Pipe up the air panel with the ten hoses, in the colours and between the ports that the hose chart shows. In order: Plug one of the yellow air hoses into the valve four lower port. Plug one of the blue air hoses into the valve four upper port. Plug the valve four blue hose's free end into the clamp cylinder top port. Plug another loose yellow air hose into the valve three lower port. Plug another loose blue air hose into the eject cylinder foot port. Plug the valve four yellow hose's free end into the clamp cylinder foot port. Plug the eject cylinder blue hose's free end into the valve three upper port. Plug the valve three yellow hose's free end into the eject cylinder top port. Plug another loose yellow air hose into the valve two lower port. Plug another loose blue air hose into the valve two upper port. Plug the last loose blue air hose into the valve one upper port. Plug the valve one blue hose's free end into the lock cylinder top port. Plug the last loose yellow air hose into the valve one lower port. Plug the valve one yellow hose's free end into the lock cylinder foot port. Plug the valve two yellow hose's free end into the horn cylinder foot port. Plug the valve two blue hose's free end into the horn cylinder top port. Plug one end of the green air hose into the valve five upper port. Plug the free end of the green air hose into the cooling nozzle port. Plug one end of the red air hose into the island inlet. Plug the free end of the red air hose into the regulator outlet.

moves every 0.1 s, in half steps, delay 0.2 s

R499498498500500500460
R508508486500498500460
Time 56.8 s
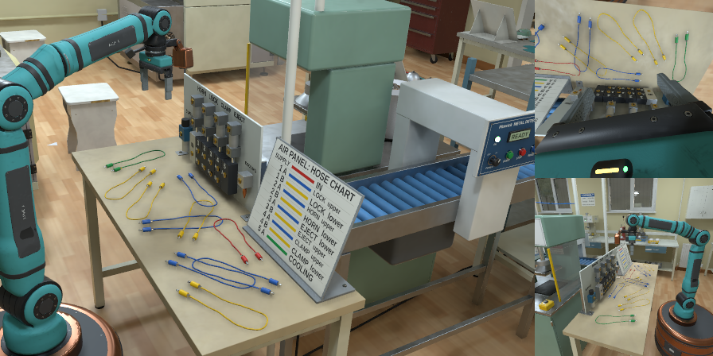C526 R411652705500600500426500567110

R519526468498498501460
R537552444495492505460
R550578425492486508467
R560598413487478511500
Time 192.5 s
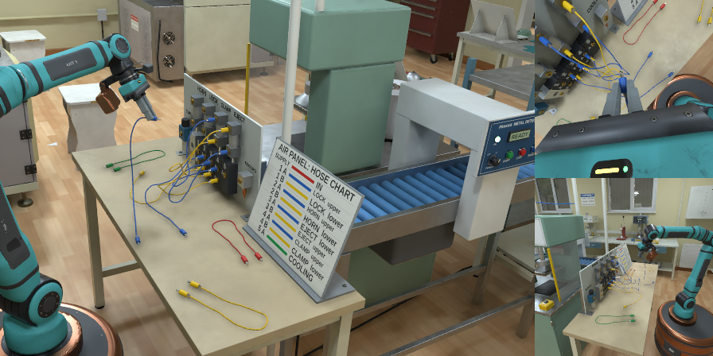C526 R408667686549587497496499400012

R444604611502444501500
R457610608501452502500
R478616606501462502500
R497618601501472502500
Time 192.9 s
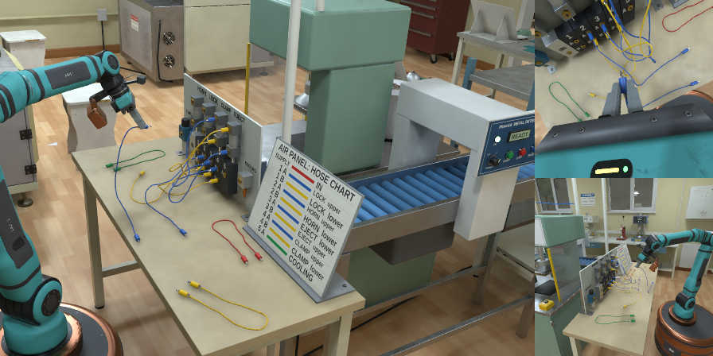C526 R398684706547587515531499405012

R510608590502480501500
R518594578500486500500
R533572566498490499500
R554556561494494498500
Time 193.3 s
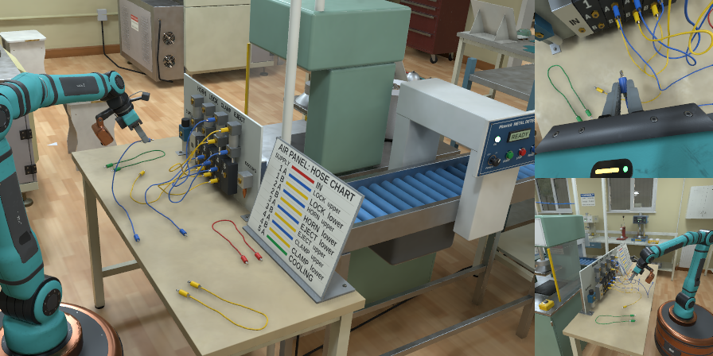C526 R399703722545587521545499411012

R583544565491496495500
R604540573488496492500
R610542573488496490500
R600542566488496490500
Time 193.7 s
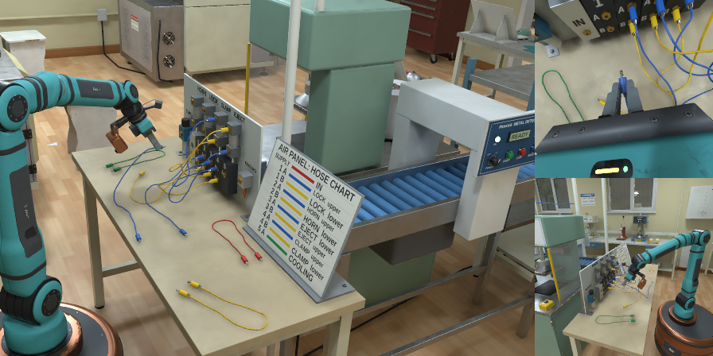C526 R411712734545587518548494412012

R580538548491496493500
R557530533
R534518518
R514508508499500498500
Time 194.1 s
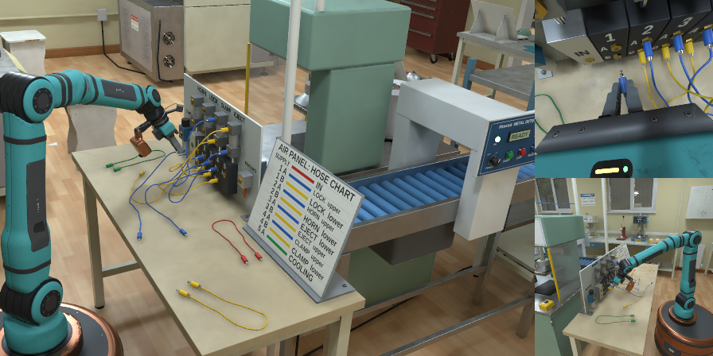C526 R427719744548586514549486414012

hold
R499498498
hold
hold
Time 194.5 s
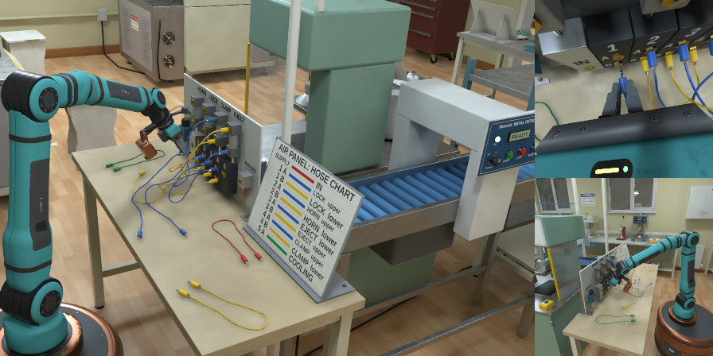C526 R429721745549586513549485414012

hold
R501496498
hold
R501496496
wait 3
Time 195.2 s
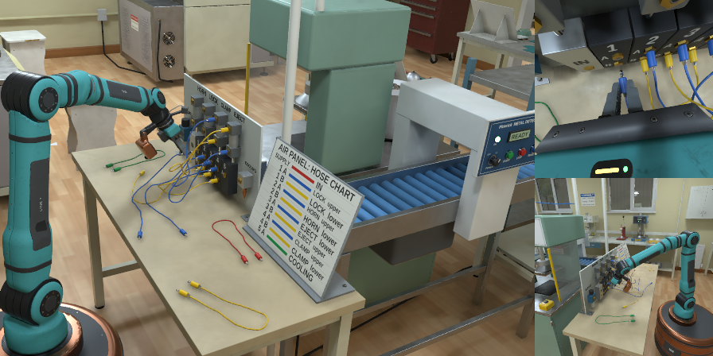C526 R429720745549586513549485414012

R508498502
R515498506
R520498510
R521498512
R520496510502498501500
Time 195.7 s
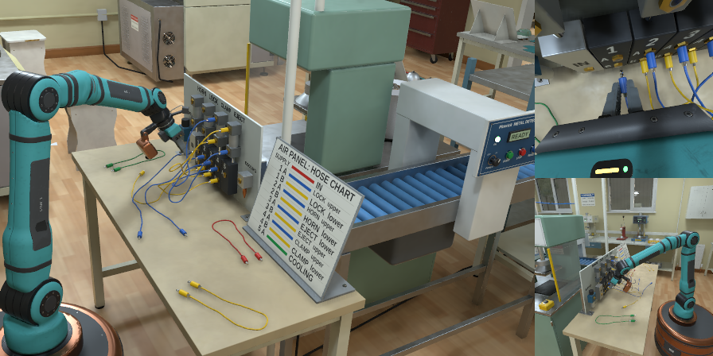C526 R430721745549586513549485414012

R517498507
R517498507
R517498507501500496500
R521500508
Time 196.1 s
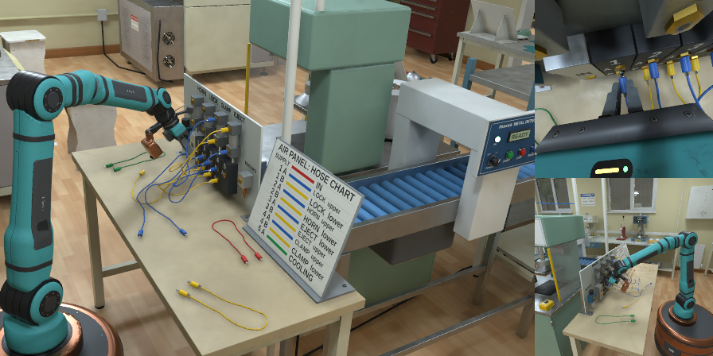C526 R433721747549586514550486415012

R524502511504500493500
R528504512
R531504515505498491500
R529504514
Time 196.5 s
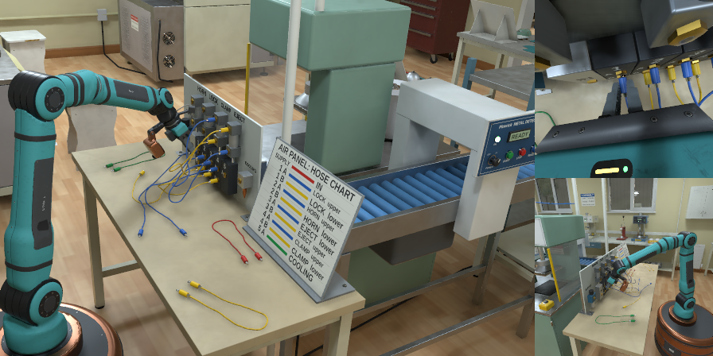C526 R435721748550586515550486415012

R520504510
R512500503502500499500
R501496498499500502500
R497496495499500504500
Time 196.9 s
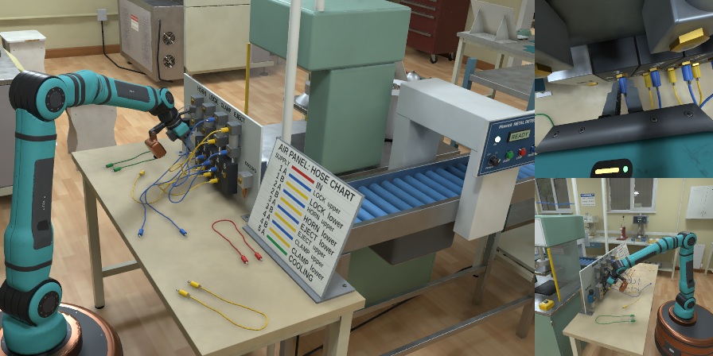C526 R436721749550585514550485415012

R497496495
hold
hold
R500496494500502500510
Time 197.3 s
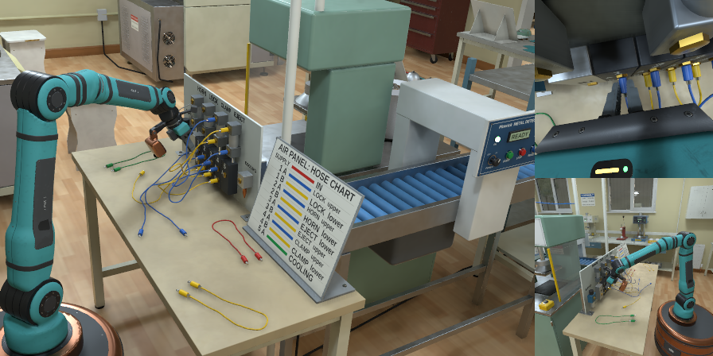C526 R436721749548587514550486415012

R499496496500502500508
R495494495
R478484483500504500500
R458468465502512501500
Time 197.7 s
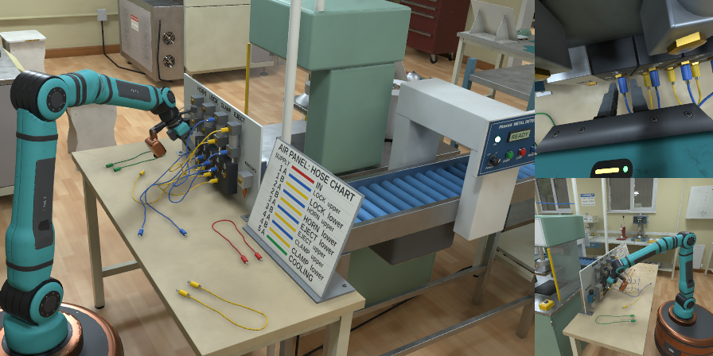C526 R436720749548587513550486414020

R442452432504530501500
R441444400503546503511
R448446373505562504500
R455452358505572504500
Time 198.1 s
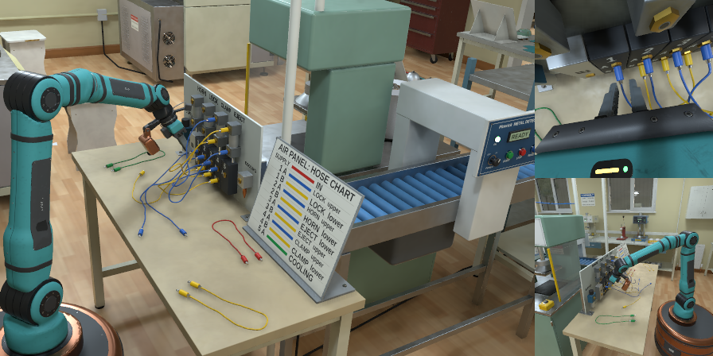C526 R429715742549587510541487410020

R461462352505578504500
R464472348505580504500
R466486347506582502500
R465500345506582500500
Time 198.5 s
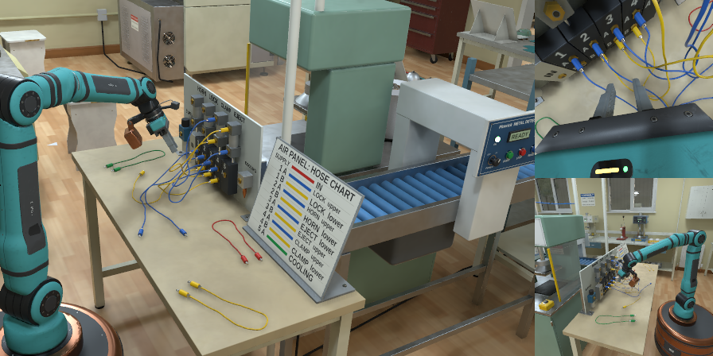C526 R421707718548588492500491400031

R466518347504582499500
R465534351504580499500
R466548355504580499500
R468556356504580499500
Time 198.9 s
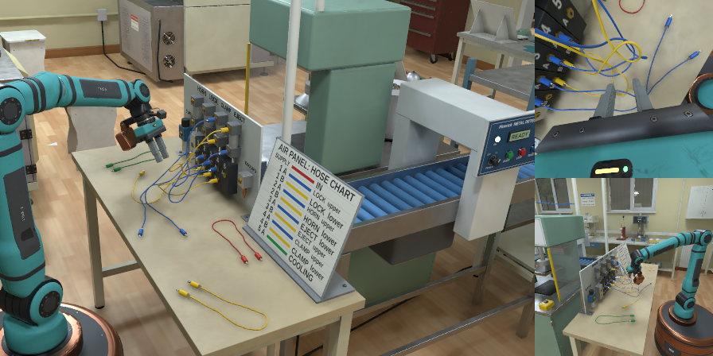C526 R415708692539588475454495411031

R467560358502580499500
R468562362503578497500
R475564376503572497500
R481560391503564497500
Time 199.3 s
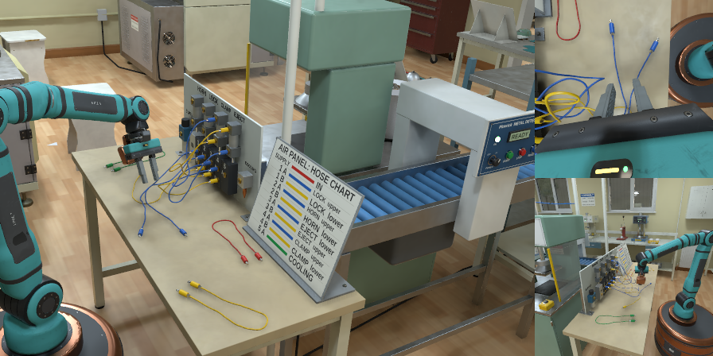C526 R409718667525589462418498443031

R486556417501548498500
R492546442500530500500
R494530469500514500500
hold
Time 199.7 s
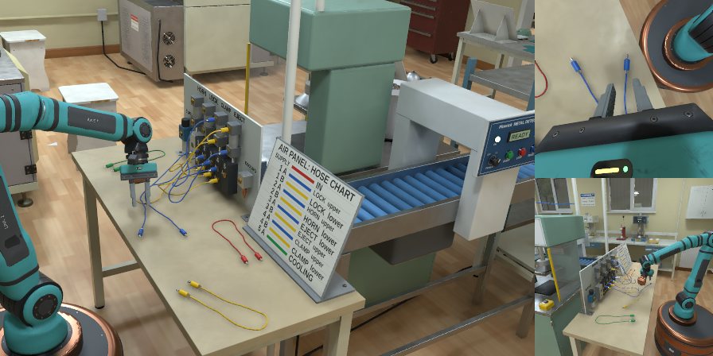C526 R406729649511589456403500476031

hold
hold
hold
hold
hold
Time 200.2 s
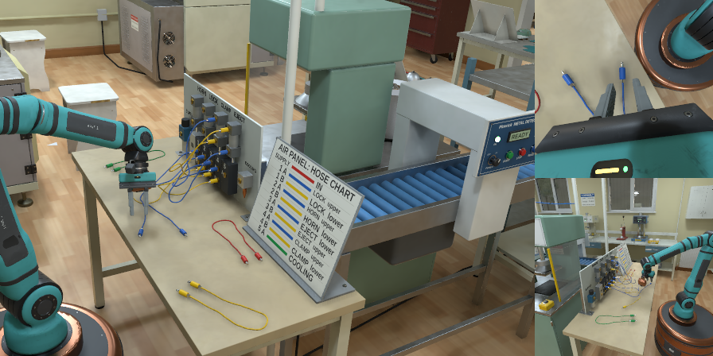C526 R405732647509589456402500479031

R498500499
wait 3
R502508494500498500503
R503520488500494500500
R505534481500490500500
R505540476500488500500
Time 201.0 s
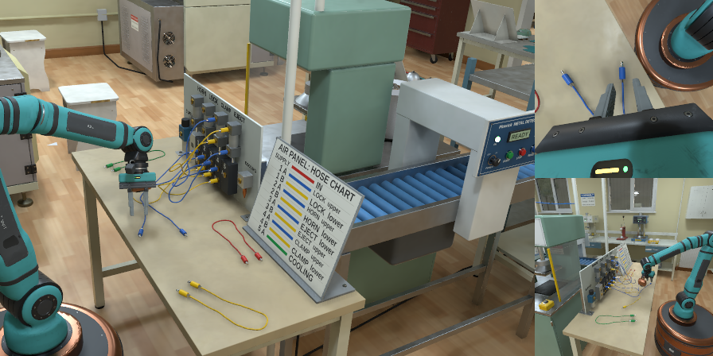C526 R405733647510589456402500479034

R507542477500488500500
R506540479
R505530483500494500500
R501522488
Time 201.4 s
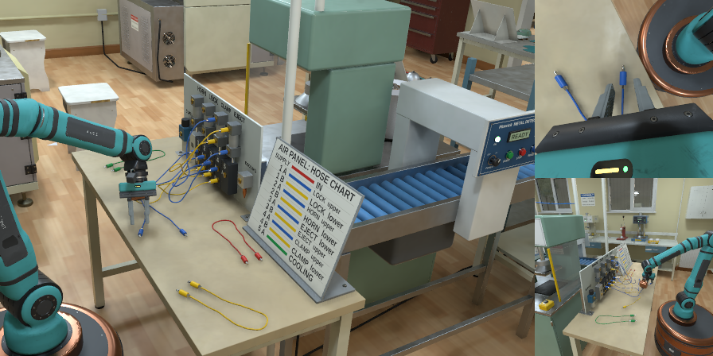C526 R407740643512589457404500472034

R500510492
R501504496501500498500
hold
R498498499
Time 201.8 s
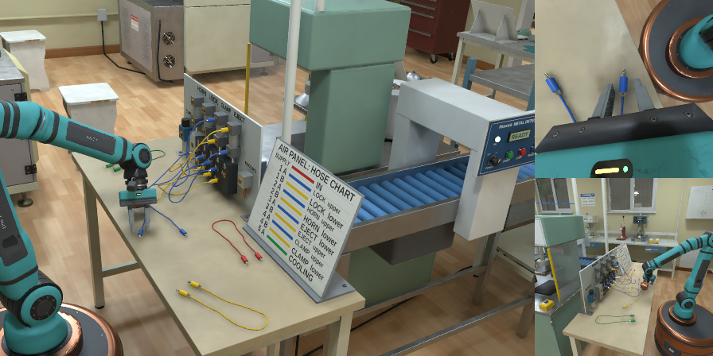C526 R407744641513589457404500470034

hold
R498498499500500500466
hold
hold
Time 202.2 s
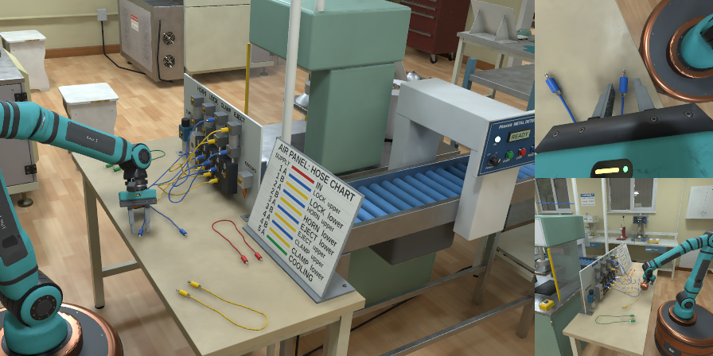C526 R407744641514589457404500471033

hold
hold
hold
R499470502500496500500
R501438511500490500500
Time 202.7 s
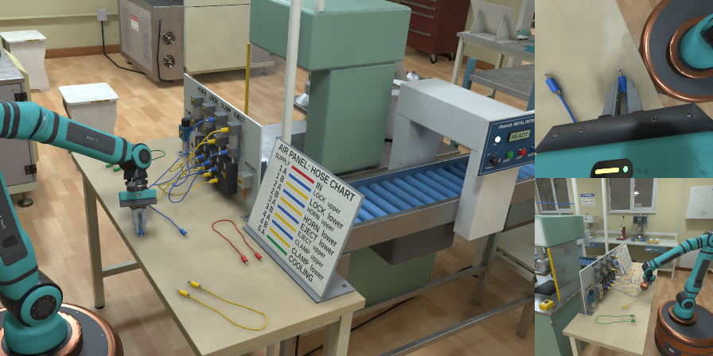C526 R407744641514589457404500471012

R505402533500476500500
R511382555500462500500
R518372578500452500500
R521370589500446500500
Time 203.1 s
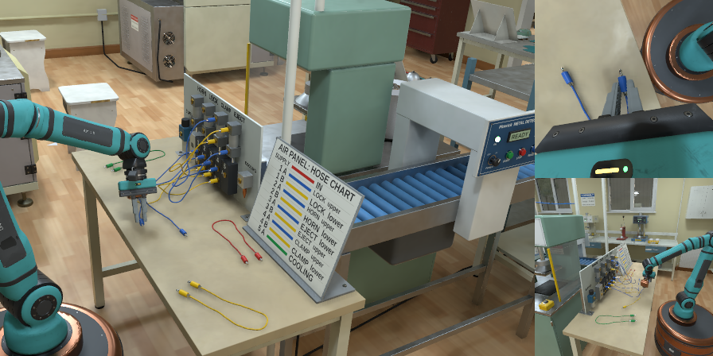C526 R408730646519589459409500459012

R520370597500442500500
R520372599500440500500
R521372602500438500500
R523376604500438500500
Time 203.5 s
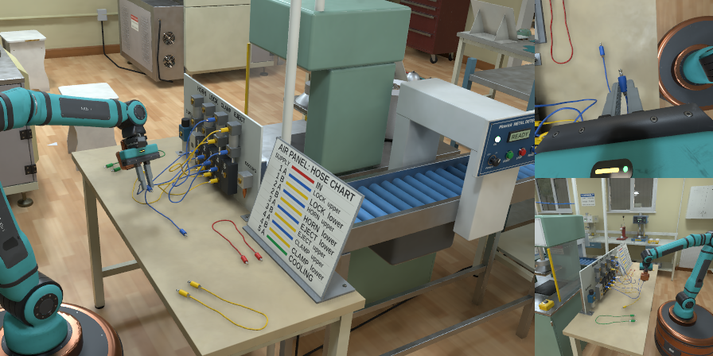C526 R412708662531589467427500431012

R524378607500438500500
R525380609500436500500
R526386615502434501500
R526396622502432499500
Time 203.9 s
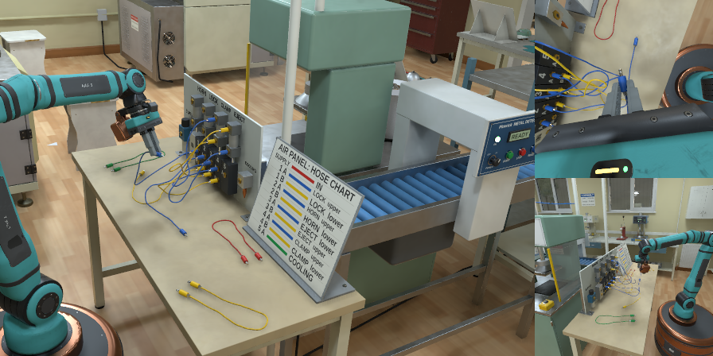C526 R416687680540589480457499409012

R529418633502430499500
R532442644501426498500
R536472652500424500500
R538494652500424500500
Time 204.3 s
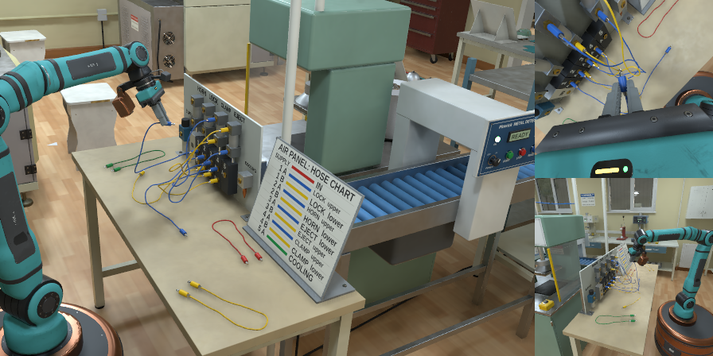C526 R421671703544590499498500400012

R540516640502430501500
R541530620502440499500
R544534587502456499500
R543530556502472499500
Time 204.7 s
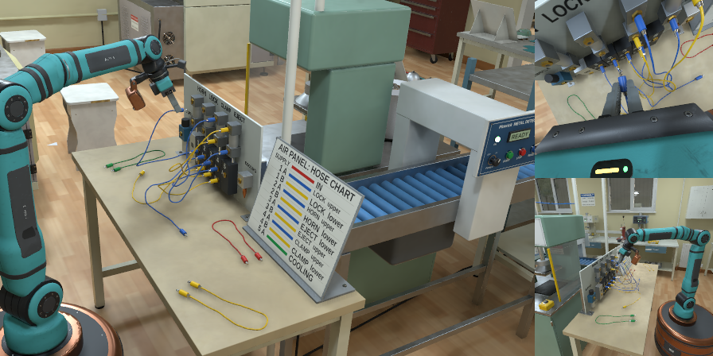C526 R428673728541590517539499408012

R530518527
hold
hold
hold
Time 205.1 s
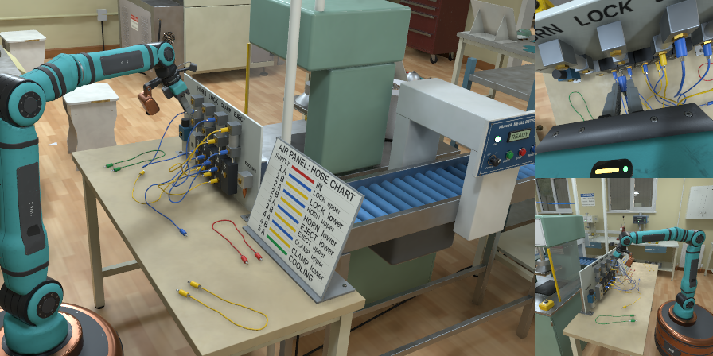C526 R434677735539589523550500414012

hold
hold
R501498498
hold
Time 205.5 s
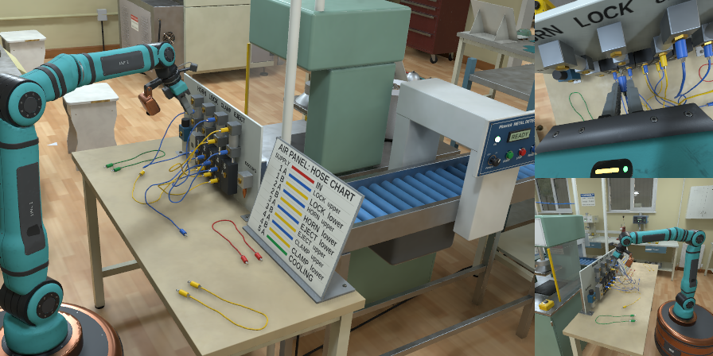C526 R434677735539589523550500414012

hold
hold
hold
hold
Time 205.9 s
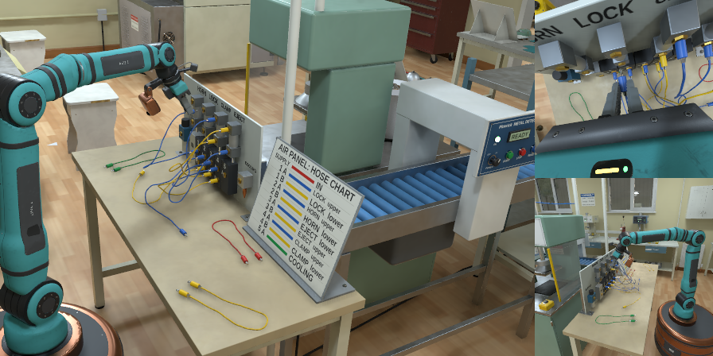C526 R434677735539589523550500414012

R505498504499500502500
R512498510
R518498511
R520498512
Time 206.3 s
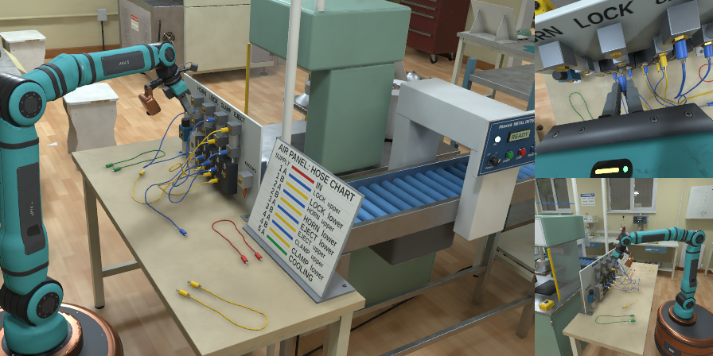C526 R435677736538590522550500414012

R516496509
R514496508
R514498508501500498500
R516500509501500496500
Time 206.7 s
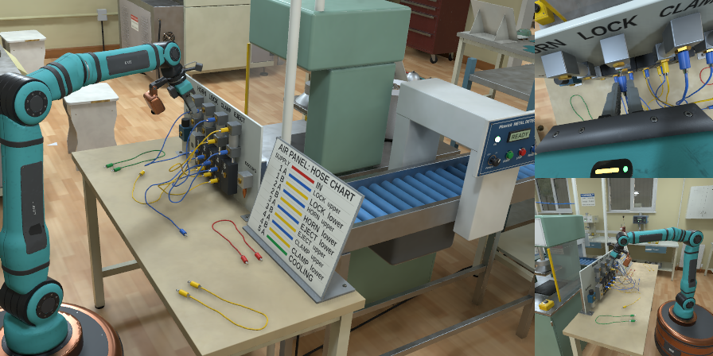C526 R438677738538590522550500414012

R520502510
R523504513504500495500
R525504513504500493500
R529506516507498491500
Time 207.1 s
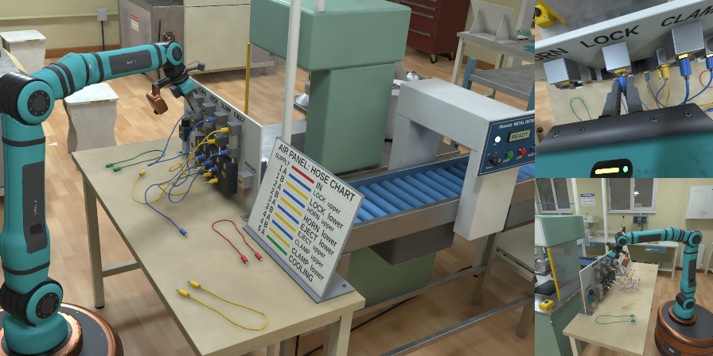C526 R440677739539589522550500413012

hold
hold
R509502505502500499500
R499498498499500504500
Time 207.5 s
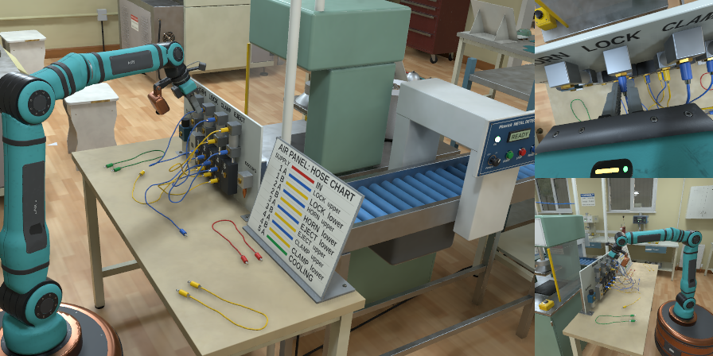C526 R441677740540589523550500414012

R495496496
R495496495
R495496495500500500500
hold
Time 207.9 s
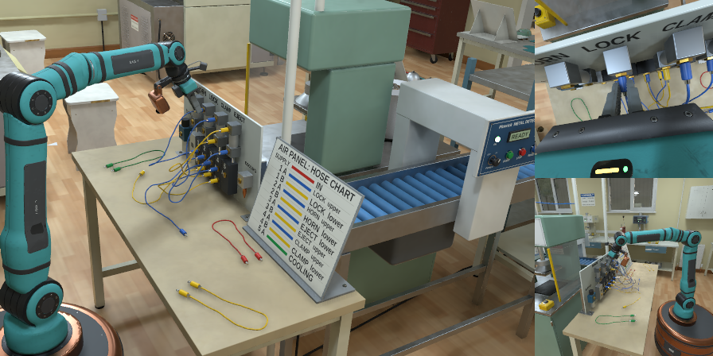C526 R441677740538590522550500414012

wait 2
R499496498500500500500
hold
R497496497
hold
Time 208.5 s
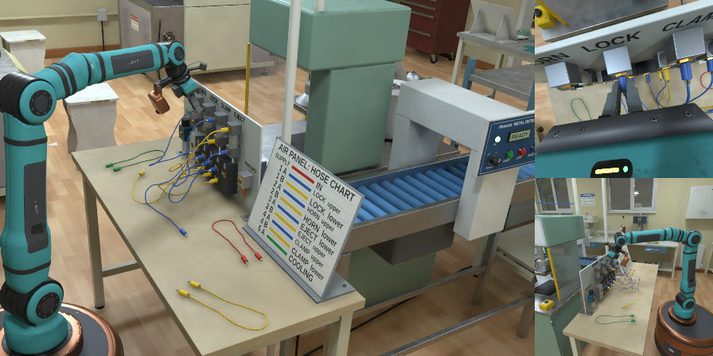C526 R441677740539590522550500414012

R499498498
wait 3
R499498498500500500510
R499498498500500500508
hold
hold
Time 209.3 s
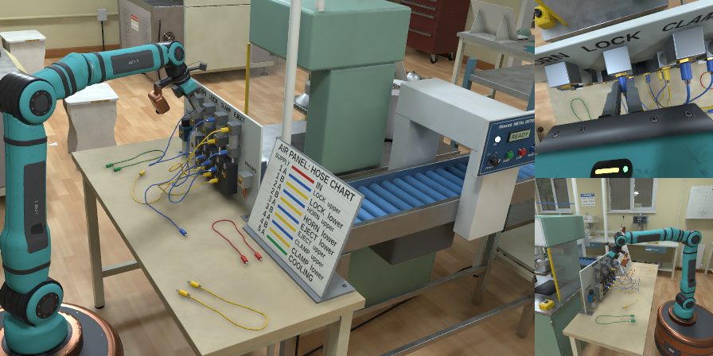C526 R441677740539589522550500414022

R495494496
R475482485499502502500
R457470467499510502500
R450468434499528502500
R457478403500550500506
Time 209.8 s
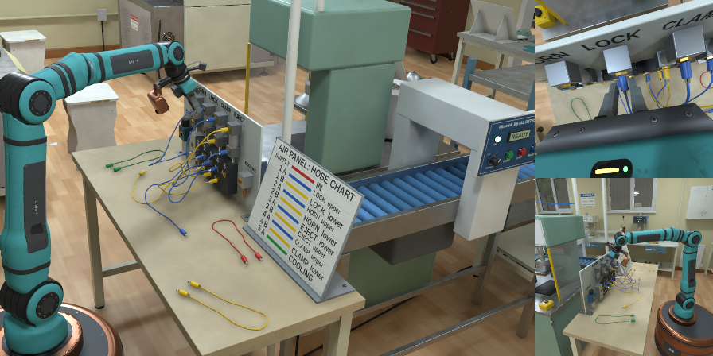C526 R439676739538590522550500413020

R473494376500570500500
R487506361500582500500
R499516356498588501500
R506522354498592501500
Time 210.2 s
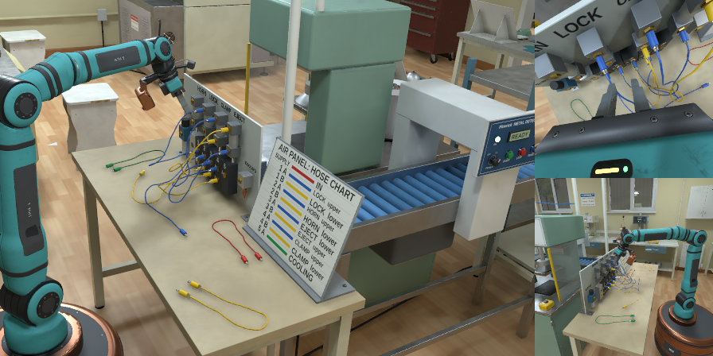C526 R432673722543590510521500402026

R510524355498592501500
R512526356500592500500
R513528356498592499500
R515528359498592499500
